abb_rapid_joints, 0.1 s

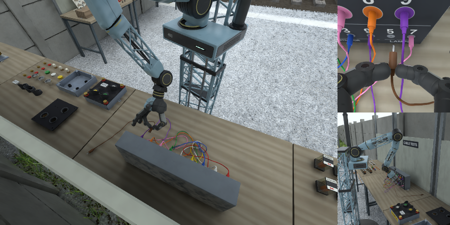R joints 10 65 22 140 4 -58 64, 538 143 152, 57 22 -79, 30 -95 -5, 6, tips 0 -17 159, 30 97 175, 0 12 161, -30 97 175. Torso joints 822. Camera 780 546 855, -43 -46 -78, -70 71 -3
MoveAbsJ [10.1,65.2,21.7,140.3,3.7,-58.4,63.7], vmax, fine, tool0;
g_MoveTo 5.6;
Set_thumb [0.0,-16.7,158.6];
Set_index [30.3,97.0,175.1];
Set_middle [0.0,12.2,161.0];
Set_ring [-30.3,97.3,174.8];
Set_torso [822.2];

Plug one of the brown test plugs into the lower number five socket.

MoveAbsJ [9.4,71.5,21.5,135.0,2.4,-59.7,65.4], vmax, fine, tool0;
g_MoveTo 0.0;
Set_thumb [0.0,-7.2,152.6];
Set_index [30.3,92.5,177.1];
Set_middle [0.0,-2.3,152.5];
Set_ring [-30.3,92.9,177.0];
